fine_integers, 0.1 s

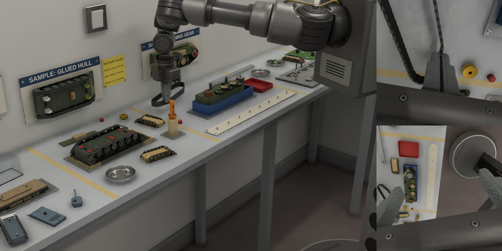R 457 -77 507, 0 0 -100, -79 -61 0, 110. L 564 451 49, 0 0 -100, -97 -23 0, 2. Base. Camera -904 1157 694, 80 -43 -42, -48 -88 -2
45747,-7666,50670,28203,-13836,37,11000,56449,45125,4866,24660,-19461,77,167,0,0,0

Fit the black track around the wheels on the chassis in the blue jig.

45676,-7704,50699,28210,-13840,48,11000,54118,42027,8364,23877,-20364,-2,0,-1,0,0
